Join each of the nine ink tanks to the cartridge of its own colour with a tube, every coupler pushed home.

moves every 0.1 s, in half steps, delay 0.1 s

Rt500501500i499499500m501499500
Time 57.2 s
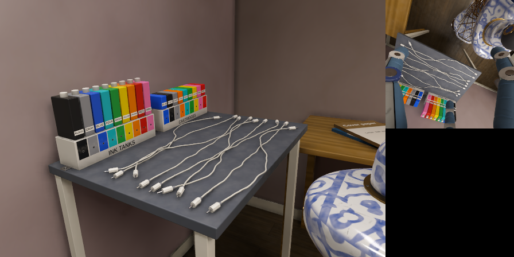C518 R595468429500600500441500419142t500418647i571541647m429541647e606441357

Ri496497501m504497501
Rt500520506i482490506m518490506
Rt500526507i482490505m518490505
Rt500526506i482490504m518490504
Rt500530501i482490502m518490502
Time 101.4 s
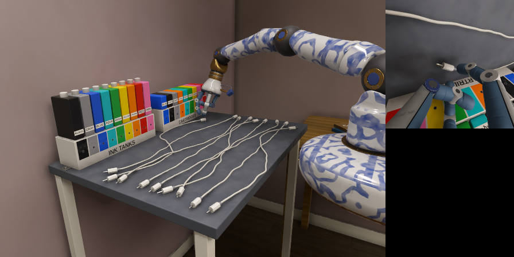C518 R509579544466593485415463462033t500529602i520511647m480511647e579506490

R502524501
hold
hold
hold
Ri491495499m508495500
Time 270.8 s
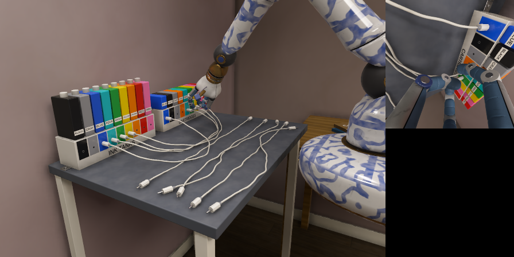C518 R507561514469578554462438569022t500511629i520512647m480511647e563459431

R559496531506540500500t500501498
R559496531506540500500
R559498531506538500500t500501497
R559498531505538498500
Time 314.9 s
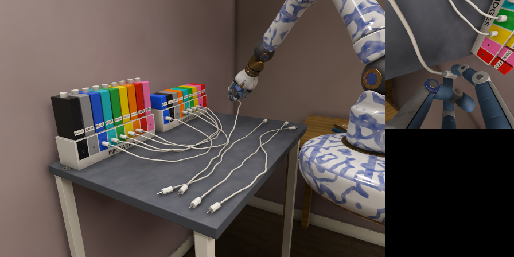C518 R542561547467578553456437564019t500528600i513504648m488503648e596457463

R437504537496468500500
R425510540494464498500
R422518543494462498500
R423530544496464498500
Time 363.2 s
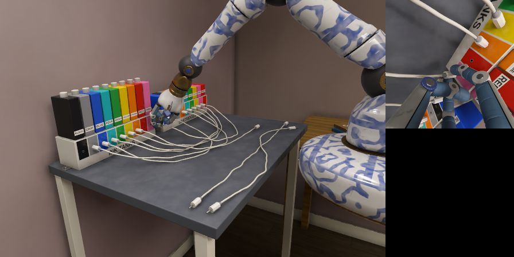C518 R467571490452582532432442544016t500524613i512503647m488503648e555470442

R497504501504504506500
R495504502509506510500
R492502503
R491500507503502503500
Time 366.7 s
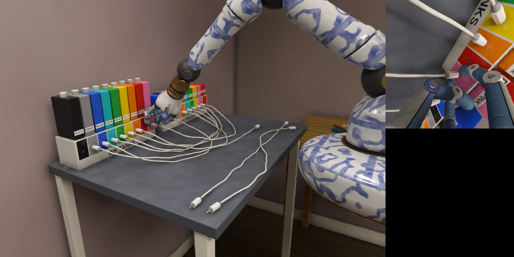C518 R466572490451580533433441544037t500529603i522519648m480511647e554471441

R511500494i499494500
Ri497494499
R500500500500500500500i497495499m500501500
hold
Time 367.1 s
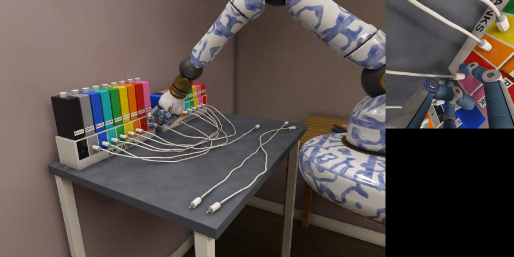C518 R468572489452582532431443544035t500529603i521513647m480511647e555470442

Ri492495499m508496500
Ri491495500
Ri491495500m509495500
Ri490494498m510494498
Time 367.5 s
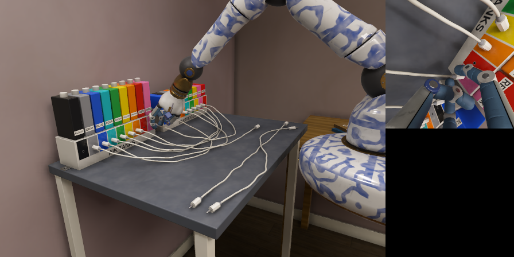C518 R468572489452582532431443544025t500529603i514508647m486508647e555470442

Ri490495497m509495497
Ri490495496m510495496
Ri487493493m514494493
Ri485493492m516494492
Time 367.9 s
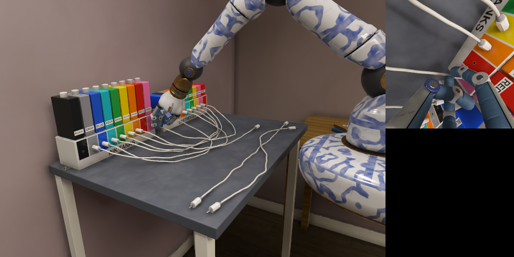C518 R468572489452582532431442544016t500529603i509504647m491503647e555470442

R503500499t500499498i483494490m517495490
Ri482496490m518496490
Rt500499498i481497490m519498490
hold
hold
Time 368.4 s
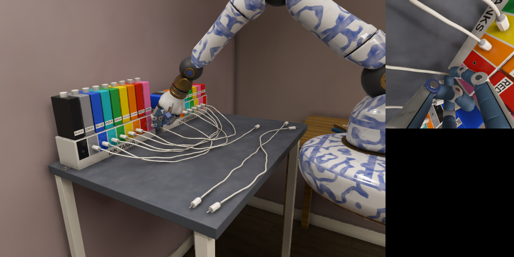C518 R468572489452582532431442544014t500528600i509503647m492503647e555470442

R491496505
R482494512
R475492518t500501502i494500497m506500497
R473494519i490504496m509505496e497516523
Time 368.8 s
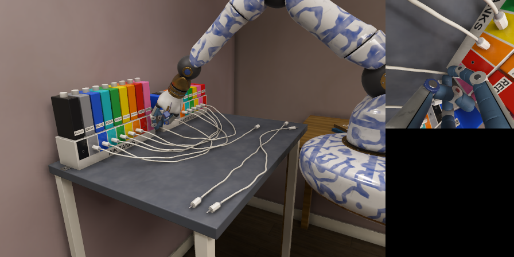C518 R466572490453582532431443545014t500528600i509498645m492497645e554471443

R470494520i487508495m511509496
R470494520t500500499i488508496m510509497
R474498515t500499498m510509498
R477500514i489509499m509510501
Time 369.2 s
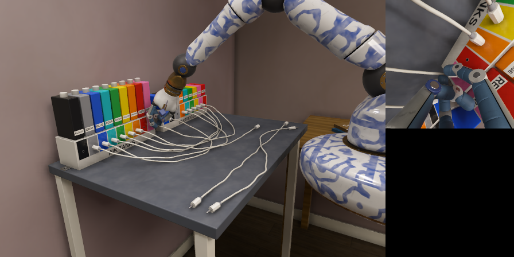C518 R463571492453583531430444545020t500528601i509490641m491490640e554474446

R482504512
R485506509
R497506501
R512506492
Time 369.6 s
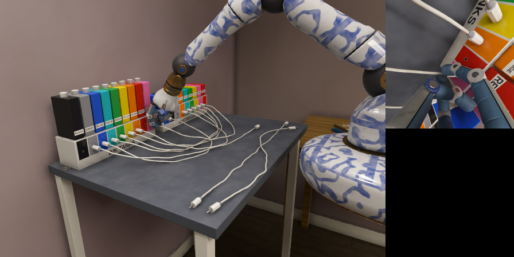C518 R463571492453582531431443545019t500527600i509491642m491490642e554473446

R524508484
R529508482
R521504487t500501502i492506499m509506498
R511502494t500500499i489502496m514502494
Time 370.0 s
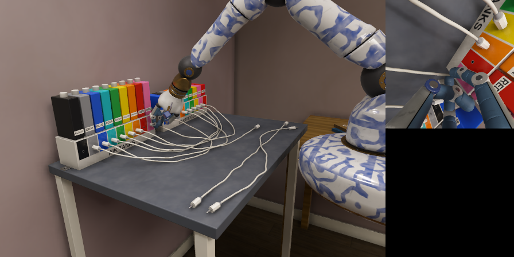C518 R468572489452582532431442544015t500528601i507506646m491506647e555470442

Ri487498494m517497491
Ri484493490m516493490
Rt500497508i500502497m501503497
Rt500487524i506506499m494507499
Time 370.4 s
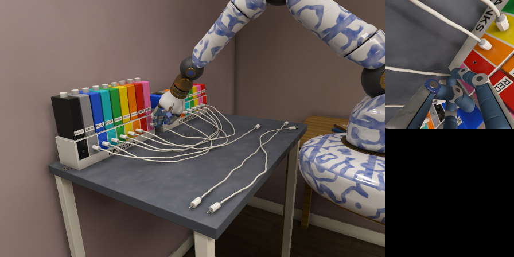C518 R468572489452582532431442544017t500527601i507508646m491508647e555470442

R503500499t500486525i506506499m495507499
Rt500488518i508505500m492506500
Rt500494509i509502501m492501501
Rt500497506i507500502m494498501
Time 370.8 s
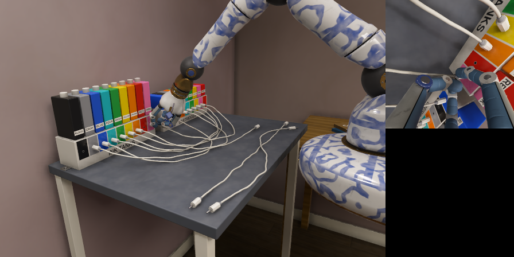C518 R468572489452582532431443544020t500513626i514513645m485515646e556470442

Ri504498501m497497500
Rm499498500
Rt500501497
Rt500501497
Rt500501497m500499500
Rt500501498
hold
R504496500
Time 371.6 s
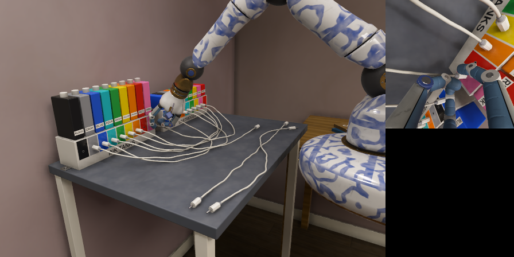C518 R468572489452582532431443544022t500512627i520512647m481512647e556470442

R521480496499506502500
R541466491501514503500
R557464493502524501500t500499501
R563470500504532502500
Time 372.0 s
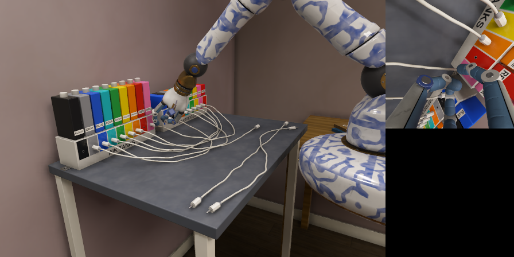C518 R474567488453581535435441549023t500513626i520512647m481511647e559463435

R566476508503538503500t500499501
R566480512503538503500t500500501
R567486515504538502500t500500502
R567490517504540502500
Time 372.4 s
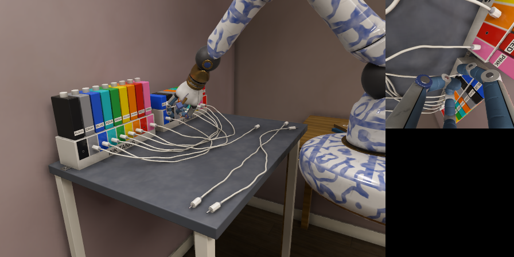C518 R489563490462579547451439563022t500512628i520512647m481511647e560459420

R564492518506540502500
R566492518506540500500t500500498
R566494518506540500500
R565496520504538500500t500500497
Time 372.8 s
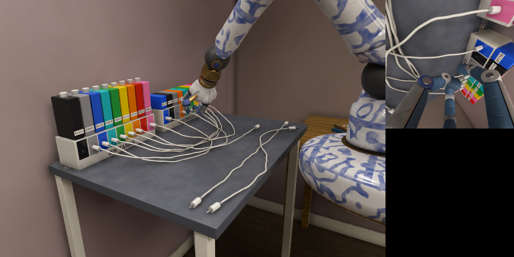C518 R503561493476577559471437572022t500512628i520512647m481511647e559461408

R563498520504538500500
R564498522506538500500
R563498520506538500500
R565500520504538500500
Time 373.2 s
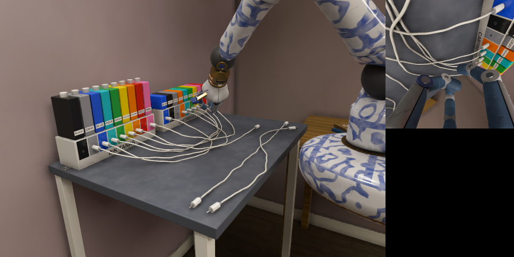C518 R515560498490575565490434575022t500512626i520512647m481511647e557463404

R564500522505538498500
R563502521505538498500
R563502520505538498500t500500501
R564502522505538498500e484518508
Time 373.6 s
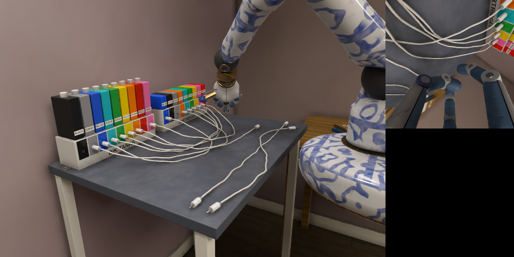C518 R531561502511573567513432572022t500512626i520512647m481511647e552468400

R564504522505538498500t500500501e481518514
R564506522503538497500t500500501e478522517
R563510521503538497500t500500502
R563514521503536497500
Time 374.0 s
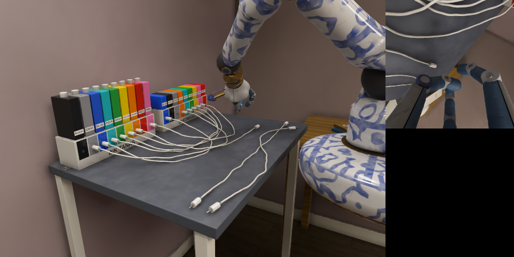C518 R546562507531571564531429564022t500512627i520512647m481511647e548473404

R557524519503530497500
R548532515503524499500t500500498
R527524509
R509508504500504500500t500500498
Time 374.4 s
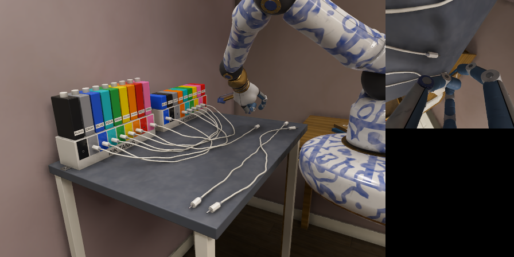C518 R557567511544569557542427554022t500512628i520512647m481511647e543479409

hold
Rt500500499
R500504500
R501522498500498500500
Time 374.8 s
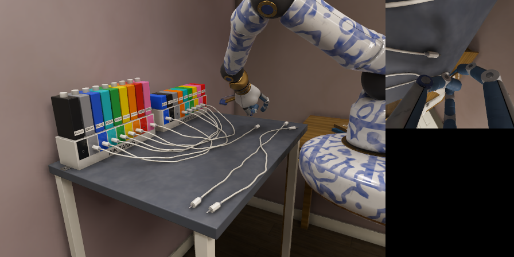C518 R558567511545569557542427554022t500512626i520512647m481511647e543479409

R503544499500496500500
R502560501500496500500t500500501
R502564501
R501554498500498500500t500500501
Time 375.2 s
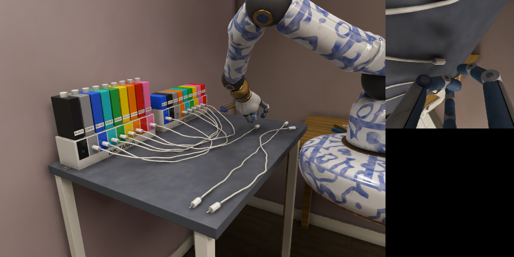C518 R558576511544569558541427555022t500512626i520512647m481511647e540484410

R501538498t500500501
R500518500t500500501
Rt500499502
R502506501t500498503
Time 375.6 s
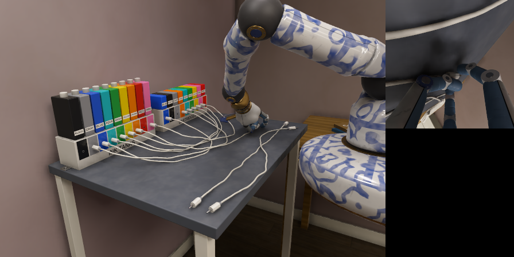C518 R558584511543569558541428556023t500514626i520512647m481511647e537489412

Rt500498502
Rt500495501
Rt500490504
Rt500490504
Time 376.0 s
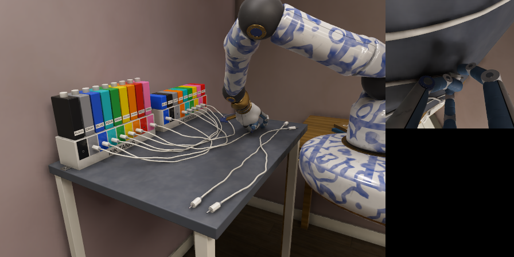C518 R558584510543569558541428556023t500514625i520512647m481511647e537489412

Rt500490503
Rt500490503i492495500m508495500
Rt500491503
Rt500493502i491495500m509495500
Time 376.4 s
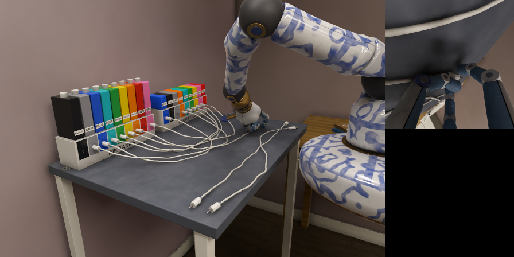C518 R558584511543570558542428556016t500510623i516510647m484509647e537488413

Rt500496500i490494498m510494498
Rt500498499i489494497m511494497
Rt500500499i487493495m513494495
Rt500501501
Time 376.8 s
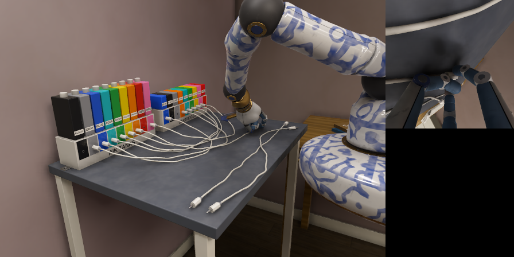C518 R558583511543570557542429556010t500511620i513507648m488507648e538488413

Rt500501505
Rt500500506
Rt500499506m512492494
hold
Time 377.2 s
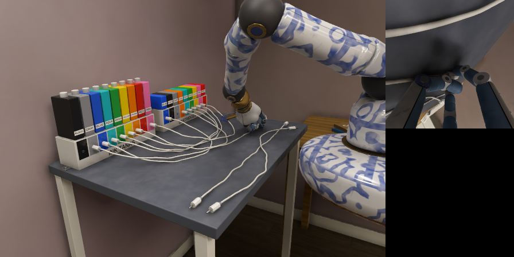C518 R558584511543569558541428556012t500513624i513508649m488508649e537489412

hold
Rt500511488
Rt500516483
Rt500513485
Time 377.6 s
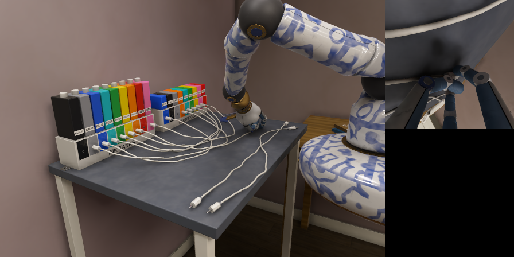C518 R558584511543569558541427555018t500523615i513508649m488508649e537489411

hold
hold
hold
hold
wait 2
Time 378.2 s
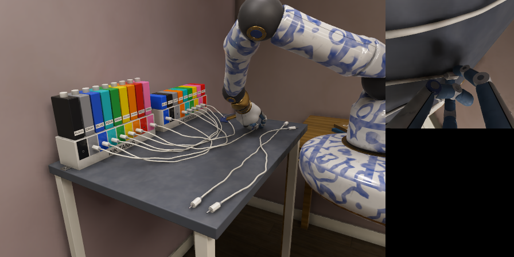C518 R558584511543568559541427555022t500529608i513508649m488507649e537490411

R497480501497494501500
R493454501497488501500
R486440503497478503500i488497495m512496495
R479440504497468503500i488499495m512499495
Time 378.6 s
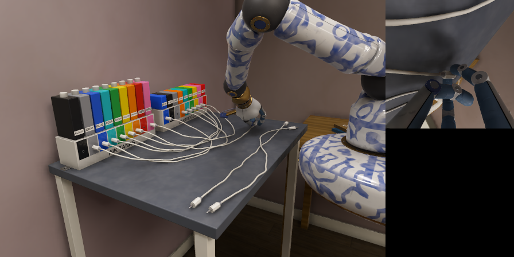C518 R557578511539569561537428558019t500529608i512502648m488502648e539485410

R470448505497464501500
R461456506496462500500
R454464507496462500500
R451472508495462502500
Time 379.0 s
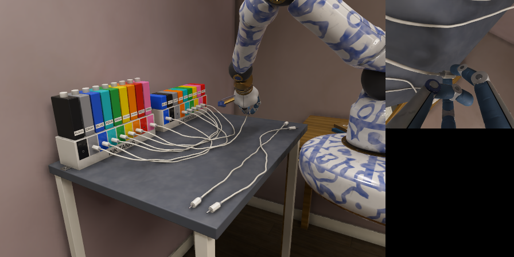C518 R549567512521572566521430569019t500529608i512503648m488502648e547473408

R447478508497462501500
R446482510497462501500
R444488509496462500500
R446490510494462500500
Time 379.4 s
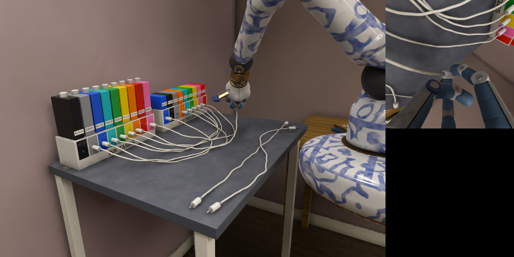C518 R536562514500574567499433574019t500529608i512502648m488502648e555464413

R444494509494462500500
R444496509496462500500
R443496511496462500500
R443496511494460500500
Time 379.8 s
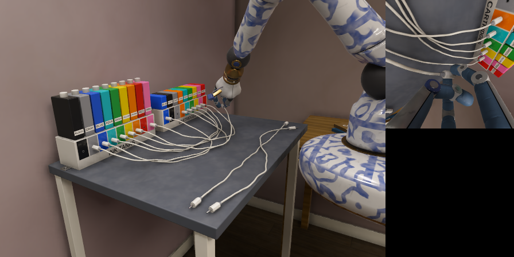C518 R523561516482576562477435573019t500529608i512502648m488502648e561459424

R443498511494460500500
R443500511496462500500
R442502509496462498500
R443506511494460498500
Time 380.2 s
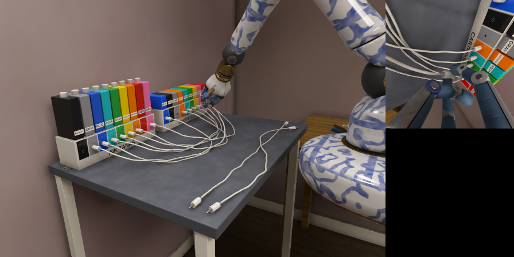C518 R510561518467578553456438565019t500529608i512503648m488502648e569457439

R445510512494460498500
R445512514494462498500
R443520513494462498500
R446528517496464498500
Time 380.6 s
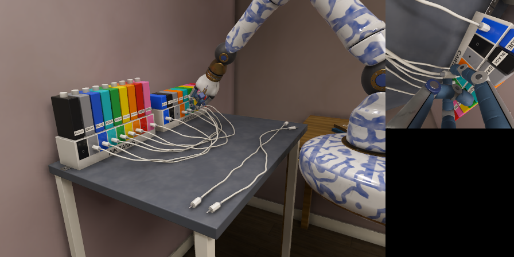C518 R499563520458581541440441554019t500529608i512503648m488502648e575460453

R454536518496474500500
R462542514497484501500
R477530508
hold
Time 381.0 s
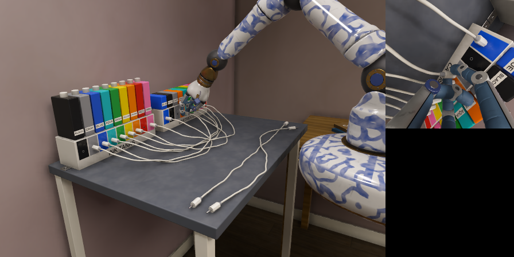C518 R489571524452582532431442544019t500529608i512503648m488502648e576472470

R501502498
hold
hold
hold
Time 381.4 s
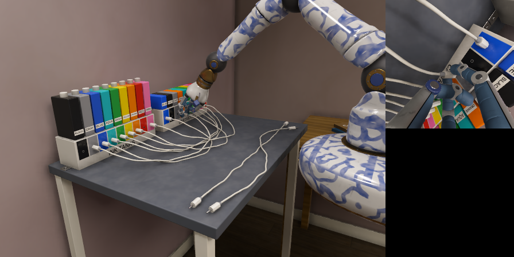C518 R489571524452582532431442544019t500529608i512503648m488502648e576472470

R492502503499494497500
R485502509497490497500
R487502512
R490500509498498499500
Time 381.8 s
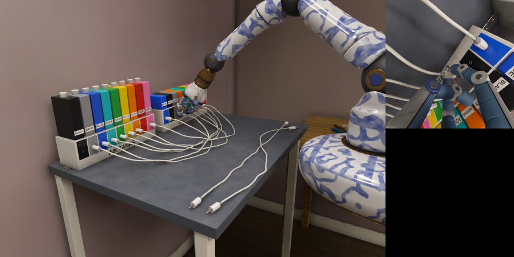C518 R487572525452583529429444542019t500529608i512503648m488502648e577476473

R489498506
R491500507
hold
hold
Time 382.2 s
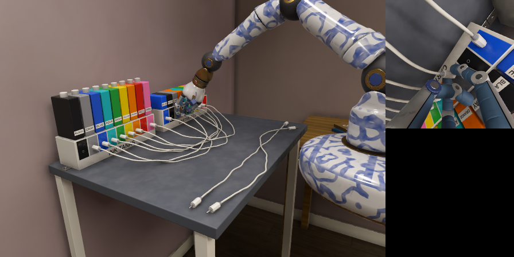C518 R486571526452583529428444542019t500529608i512502648m488501648e577478474

R497500501
hold
hold
R495498502
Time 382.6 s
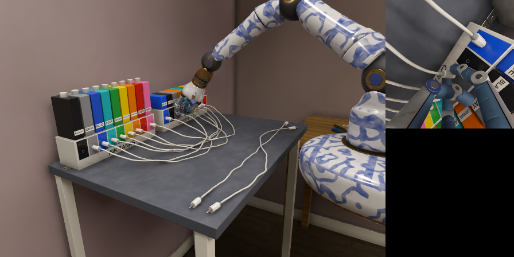C518 R486571526452583529428444542019t500529608i512502648m488501648e576478475

R491498505
R491500505
R491500505
R494500504
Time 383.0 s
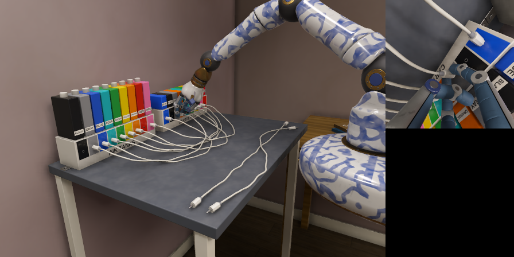C518 R484571527452583528428444542019t500529608i512501648m488499647e576479475

hold
hold
Rt500499496i507504500m493504500
hold
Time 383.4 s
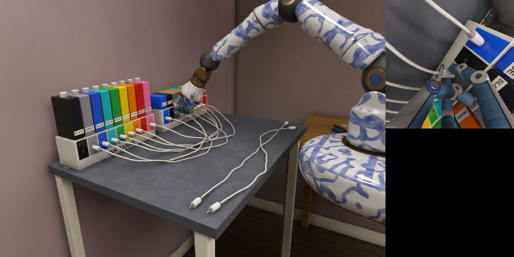C518 R484571527452583528428444542019t500529607i513500648m488499647e576479475

Rt500500496i507505500m493505500
Ri507506500m493506500
Ri507507500m494508500
Ri507509501m494510501
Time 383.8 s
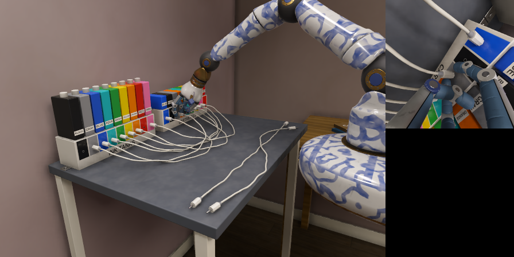C518 R484571527452583529428444542030t500528603i521506647m481503646e576479475

R497500501i505509502m492513502
Ri503509504m491514504
Ri498506503m493513504
Ri494504502m497511504
